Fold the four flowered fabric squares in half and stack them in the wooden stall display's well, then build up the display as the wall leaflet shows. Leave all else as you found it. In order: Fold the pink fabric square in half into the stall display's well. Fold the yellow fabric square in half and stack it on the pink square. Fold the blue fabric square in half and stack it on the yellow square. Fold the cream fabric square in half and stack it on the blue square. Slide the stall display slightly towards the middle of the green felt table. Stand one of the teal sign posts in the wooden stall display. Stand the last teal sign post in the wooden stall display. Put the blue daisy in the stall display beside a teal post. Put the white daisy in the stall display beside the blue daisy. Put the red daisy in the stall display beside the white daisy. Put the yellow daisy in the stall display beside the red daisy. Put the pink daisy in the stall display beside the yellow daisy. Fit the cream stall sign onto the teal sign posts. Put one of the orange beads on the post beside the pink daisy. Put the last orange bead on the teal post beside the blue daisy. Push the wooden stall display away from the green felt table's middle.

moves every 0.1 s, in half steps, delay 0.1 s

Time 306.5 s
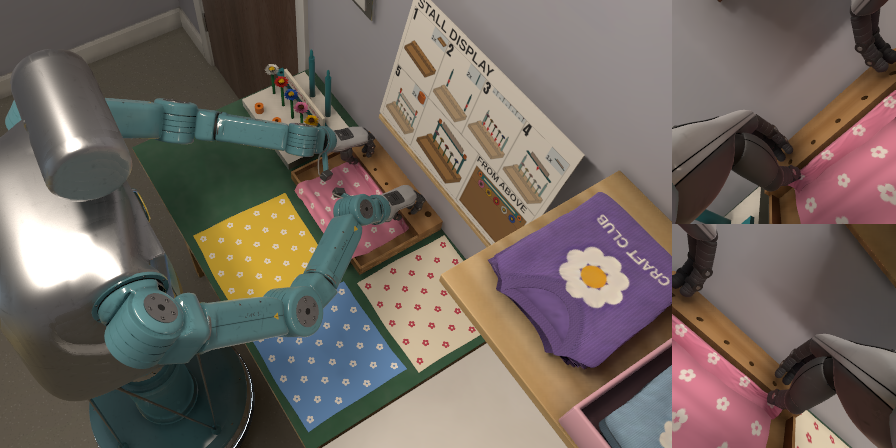C559 R546834456526595515582470549021t515529625i522565626m504565625e483784371 L521834497525595515418530450021t515471624i522435626m504436625e417783483

Ri500499500
Li500501500
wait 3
R502488500498500502500e512488498 L500488500498500502500
R501478496497500507500 L498476500497500507500
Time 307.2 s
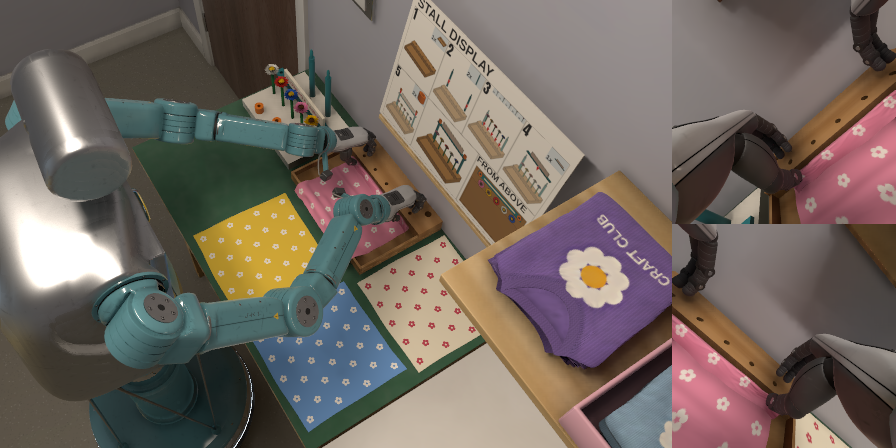C559 R546834456526595515582470549029t515525624i521568625m504569625e483784371 L521834497525595515418530450029t515475624i521431625m504431625e416783483

R501466492495500509500 L496466499495500509500
R496464489492498512500 L491466495492500512500
R490472488490498514500 L484474493490500514500
R481486483491500516500 L478486488491500516500
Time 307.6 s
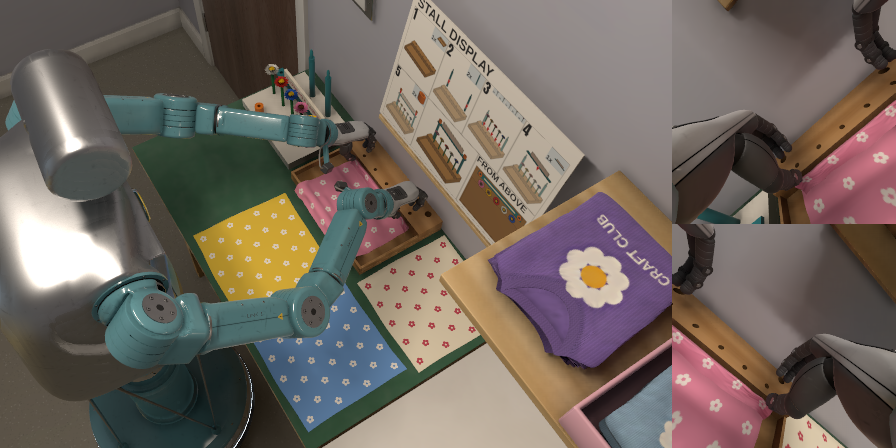C559 R545828455520597512583477551029t515525624i521568625m504569625e486780369 L520828496520597512417523449029t515475624i521431625m504431625e417780485

R470498479491500516500 L468498481491500516500e491496516
R461504476490500514500 L461502476491500516500
R461508476490500514500 L461508476492500514500
R466512480492500514500 L466512478492500514500
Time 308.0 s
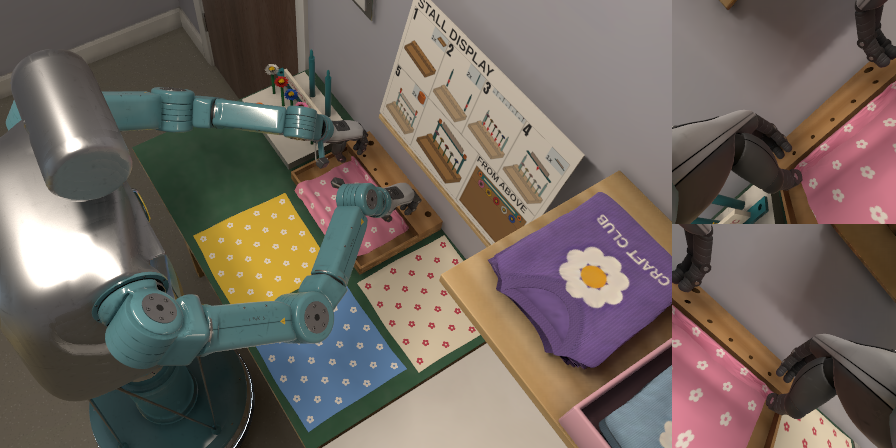C559 R540826451510599506585488552029t515525624i521568625m504569625e487781366 L514826493510599506415512448029t515475624i521431625m504431625e415780488

R473520483494500511500 L473520485494500511500
R477528486 L478528488495500507500
R484532491497500505500 L482534489497500505500
R489530494 L488530492
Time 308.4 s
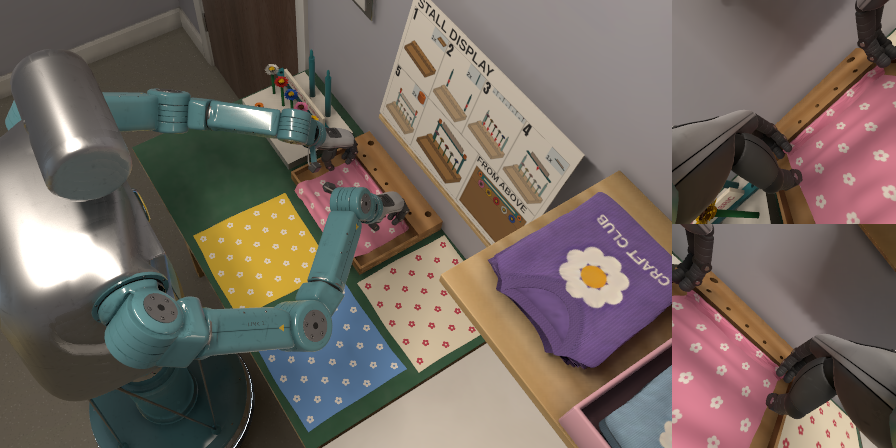C559 R532831446502600501585498552029t515525624i521568625m504569625e486783363 L507831489502600501415502448029t515475624i521431625m504431625e412782489

R491524495498500502500 L493524495498500502500
R495518495498500502500 L495518497
R498510498 L498510498
hold
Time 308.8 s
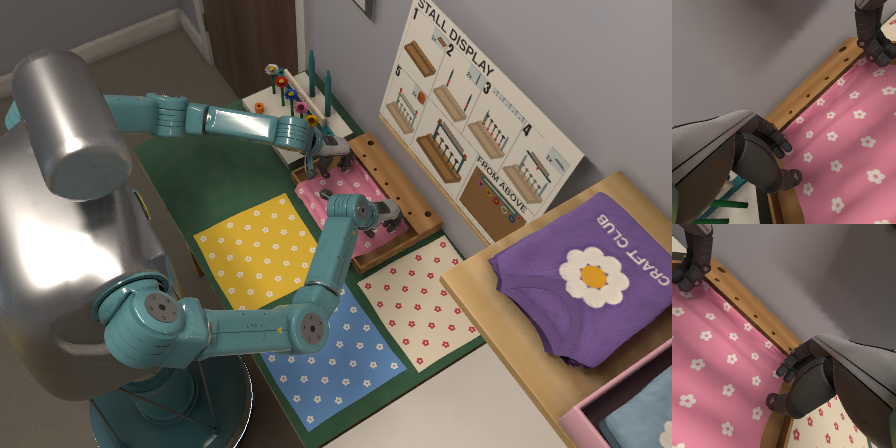C559 R530835445500600500585500552029t515525624i521568625m504569625e485785363 L505836487500600500415500448029t515475624i521431625m504431625e411784488

hold
R500500500
hold
R500502500 L500502500
R500506500500502500500 L500506500
R500510500 L500510500500502500500
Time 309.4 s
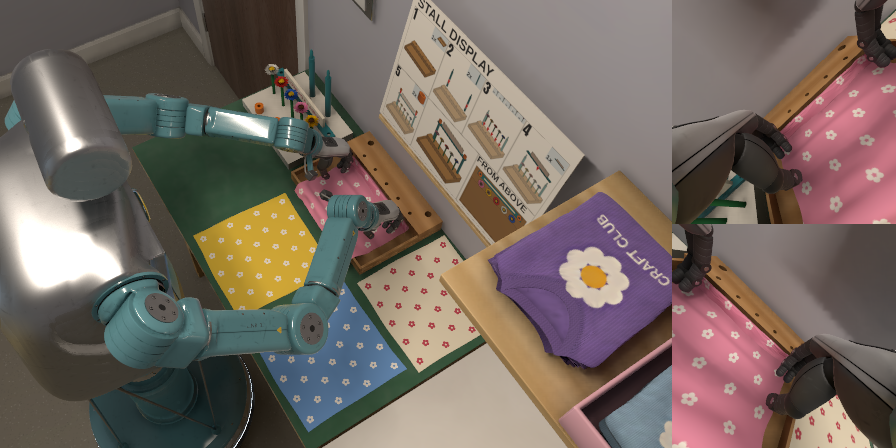C559 R530837445500600500585501552029t515525624i521568625m504569625e485785363 L504837487500600500415500448029t515475624i521431625m504431625e411784487

R500514500 L500512502
R498516500 L500514502
R498514500500502500500 L500514500
R498510500 L502512500
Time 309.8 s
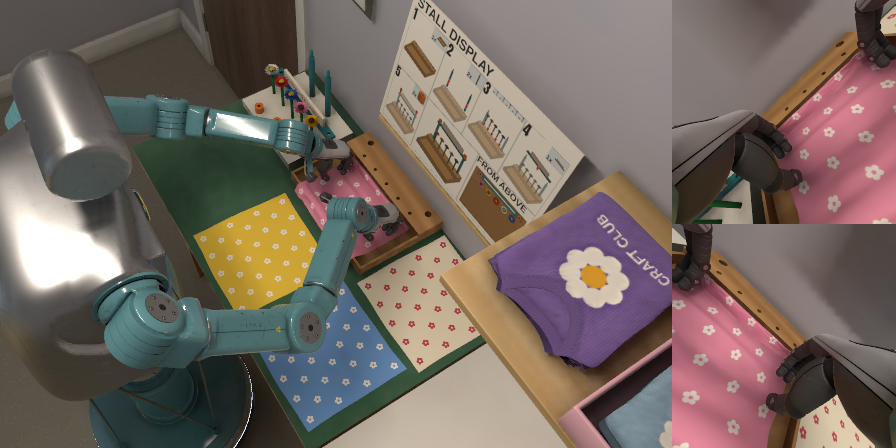C559 R530840445499600500586501552029t515525624i521568625m504569625e484786364 L505839488500600500414500449029t515475624i521431625m504431625e411785487

R500508500 L502510500
R500506500
hold
hold
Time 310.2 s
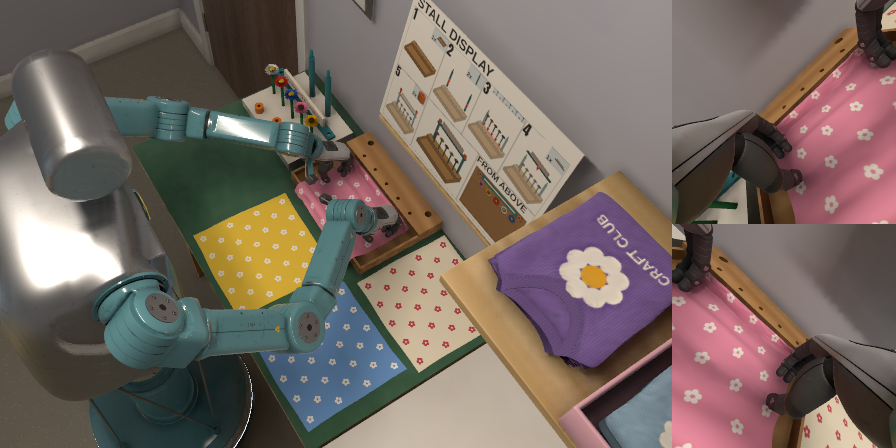C559 R530841445500600500586501551029t515525624i521568625m504569625e483786364 L505841487500600500414500449029t515475624i521431625m504431625e411785486

hold
L500502500
R500504500 L500506500
R500506500 L500508500
R500508500 L500508500
R500506500 L500506500
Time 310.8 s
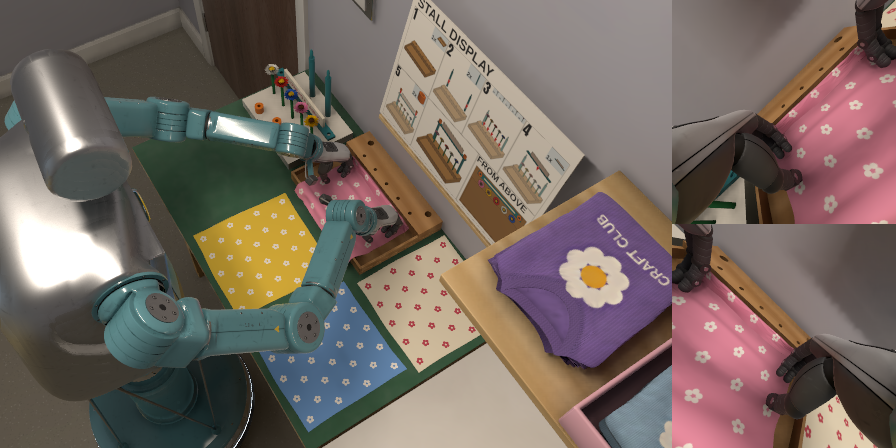C559 R530842445500600500586501551029t515525624i521568625m504569625e483786364 L505842487500600500414500449029t515475624i521431625m504431625e411785486

R500508500t500503500i500499500m500499500 L498508500t500499500
Rt501508499i500495499m500498500
R500508500t501514497i500492498m500496499
R500508500500500500500t501513497
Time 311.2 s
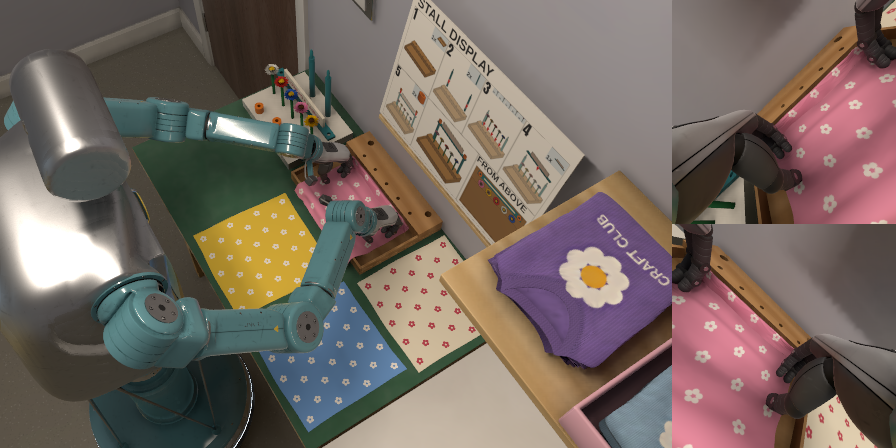C559 R530842445500600500586500551027t515526624i521567625m504568625e483786364 L505842487500600500414500449029t515475624i521431625m504431625e411785486

Rt500505499i500497500
Rt500498501i500501501m500497500 Li500501501
Rt499496501i500502501 Lm500501501
Rt500496502m500498501
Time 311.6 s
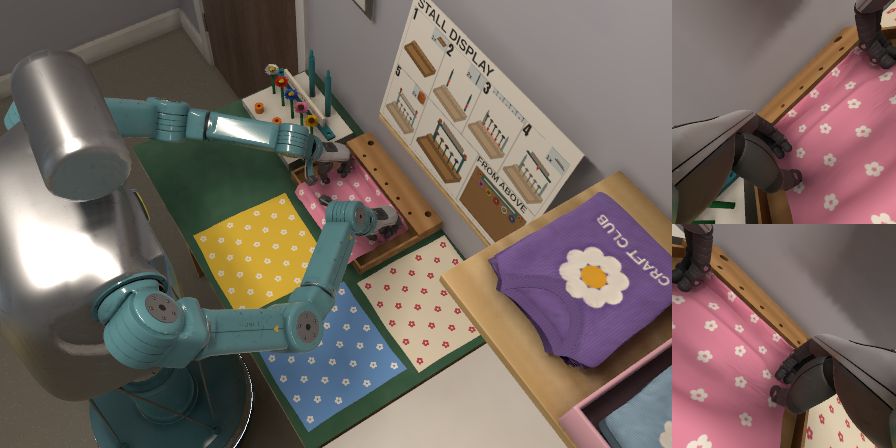C559 R530842445501600500586499551013t516536622i521562624m504566624e483786364 L505842487500600500414500449029t515475624i521431625m504431625e411785486

Rt500496501
Ri500502501 L498510500
Ri500501501 Li500499500m500499500
Rt500497501
R498508498500500500500
R498510498502500500500 L498508500t501499500i500499500
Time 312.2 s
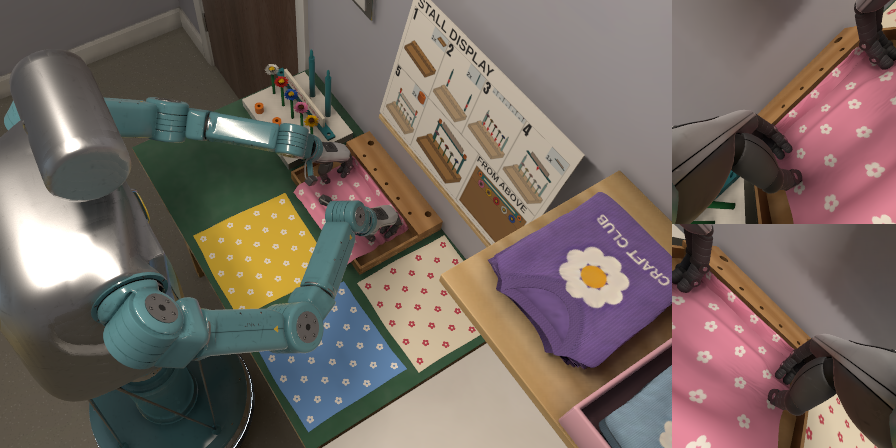C559 R530842445501600500586499551019t516531624i521563625m504566625e483786364 L505842488501600500414501449028t515475624i521432626m504432625e411785486

hold
R500510498500500500500 Lt501499500
L498508500500500500500i500499500m500499500
hold
Li500499500
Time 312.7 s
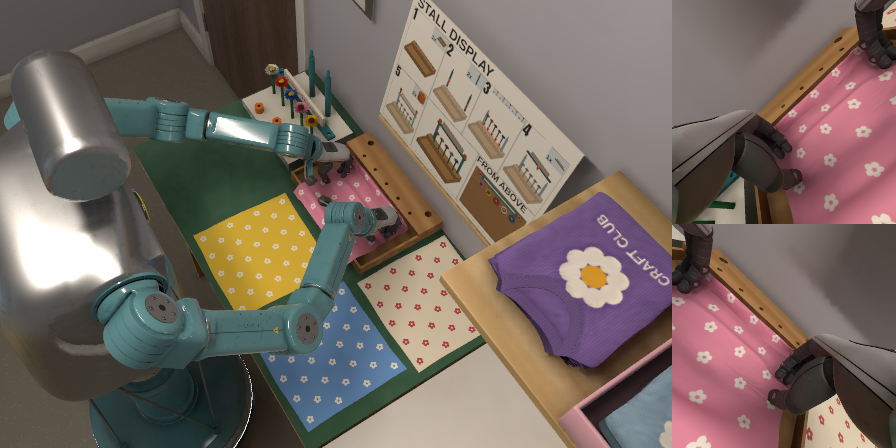C559 R530842445502600502586498551018t515531624i521563625m504565625e483787364 L505842487501600500414501449028t515475624i521432626m504432625e411785486

Li500500499
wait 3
Rt500506498i500495498m500497499 Lt500495500i500503501m500505500
R500508498t502518494i500488496m500493498
R500508498498502502500t503529488i499481493m500489496 Lm500505500
Rt504528487i499483493m500490496 Lt500499500i500506500m500505500
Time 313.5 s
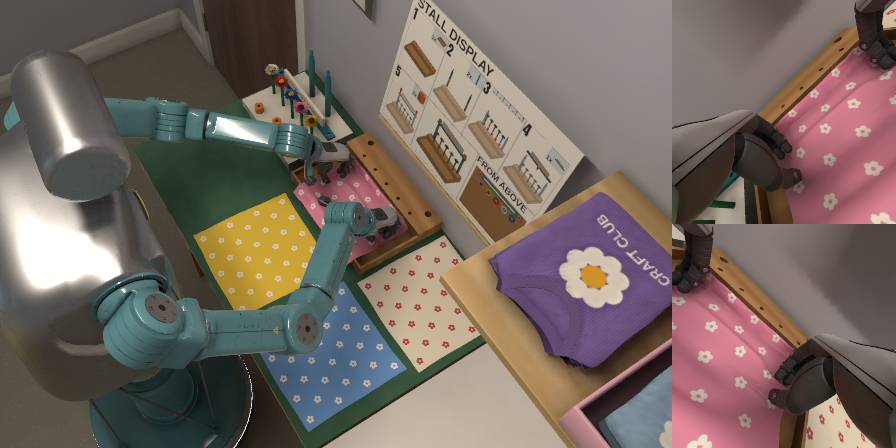C559 R530842445501600501586498551010t515535622i521558624m504562624e483787364 L505842487501600500414501449025t515473625i521433626m504434625e411786486

R500506500t503522489i499485493m500493497 L500508502i500506500m500505500
Rt503523489i500484493m501494498 Li500507500m500505500
R502508498i500483493 Li500508499m500506499
Rt503523488m501494498 Li500503499m500506500
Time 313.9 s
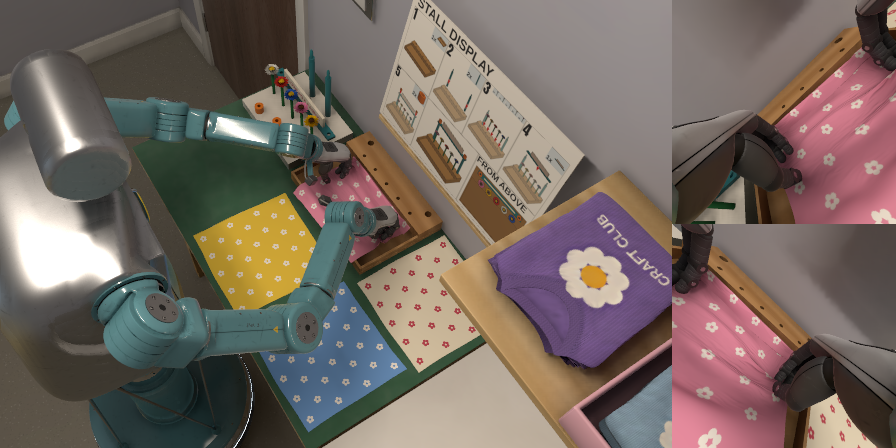C559 R530843445501600501586499550000t516543621i520556623m504555622e483787364 L505842488501600500414501449022t515474625i521436626m504439626e411785486

Rt503523488i497482492m500493497 Lm500505500
Rt503524488 Lm500505500
Lm500506500
Ri493487494m500492497
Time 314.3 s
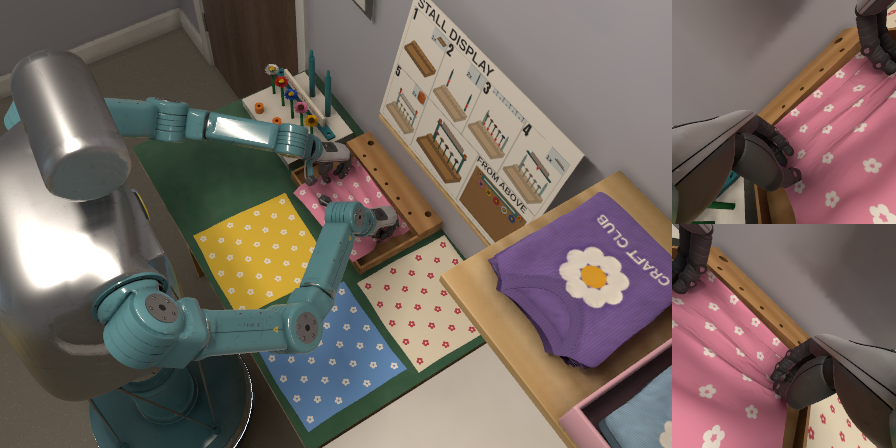C559 R530843445501600501586499551000t516544621i527551622m505554622e483787364 L505842487501600500414501449016t515473625i521439626m504445626e411785486

Rt503524487 Lt501491498i500505498m500503498
R501510496i494486493m500491497 Lt502477493i499514495m500507496
Rt505524487i498483492m501491497 L496510501t504466486i499521491m501510493
R503510493498500500500 Lt504467485i499518492m501510495
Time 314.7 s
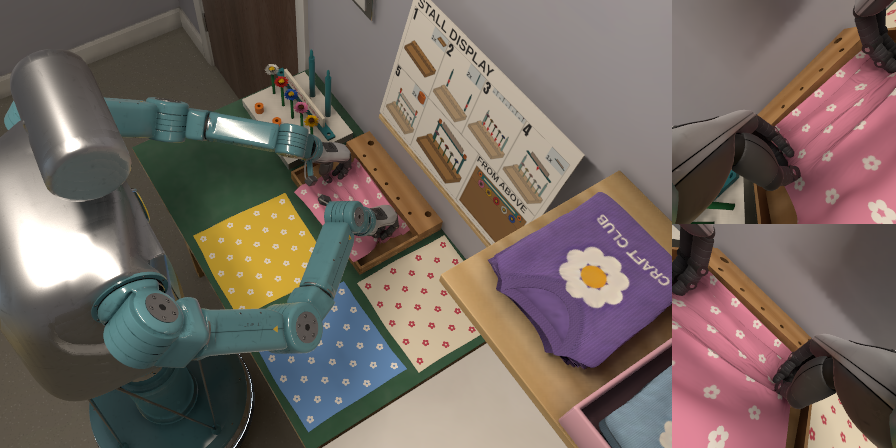C559 R530842446501600502586499551000t513545621i520552623m503555623e483787364 L505842487501600500414501449005t515467624i521445624m504449624e411786486

hold
R501510494t506525487i500483491m501490496
Lt503474487i493512494m500509495
L498506502i493513494
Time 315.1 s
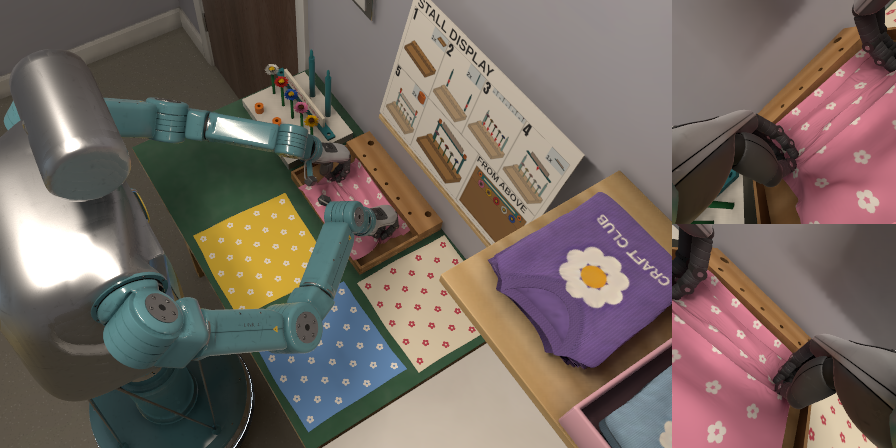C559 R530842446501600501586498551000t513545621i520552623m503555623e483787364 L505842487501600500414501449000t517459621i527450622m505452623e411786486

R501504494i499482491 L498500502i495515493m500510495
R503498493 L499494504t505474487i499518492
R503488493498500500500t506526486i499482491 L499484504
R501476494m502489495 L496474503t506473486i500518491m501511495
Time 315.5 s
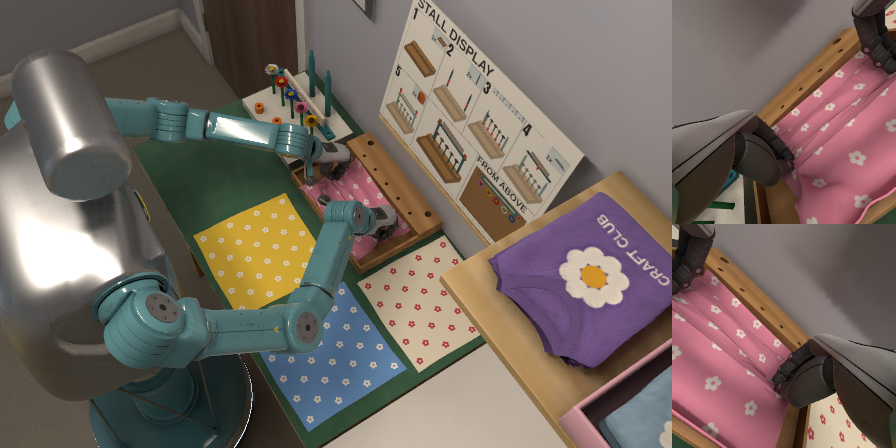C559 R530842446501600501586499551000t514545621i522551623m503554624e483787364 L505841487501600500414501449000t513458622i519449623m504453623e411786486

R499464496498500500500 L494466503500500502500t506473486i499519490
R499458496i498482491 L496460503
R499454496498498500500 L496456501i498519490m501507496
R495454497 L495454497i498519491m502508496
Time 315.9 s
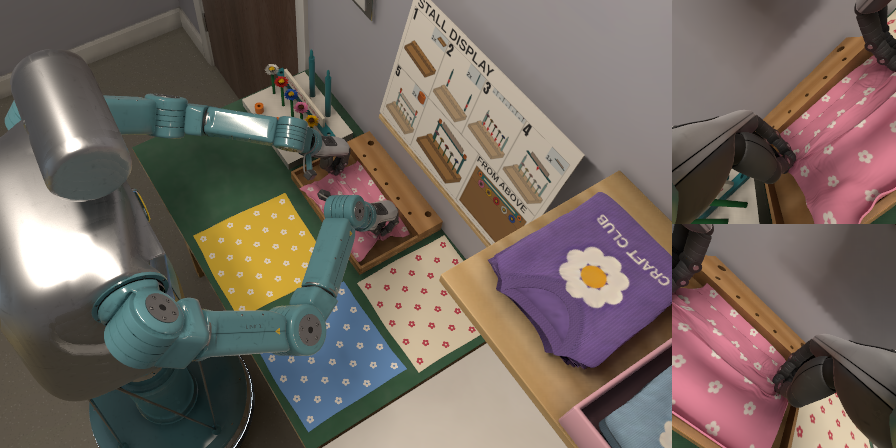C559 R530835445500600500586500551000t514545621i521551624m505554624e484786363 L504835488500600500414500449000t514453620i521450623m504457623e411784488

R493454497t505527486i497482491 L493454497500498502500
R493464497 L495464497i498520489
R498482498 Lt505476487i497520489m501504496
Rt505527485i497481490m500488494
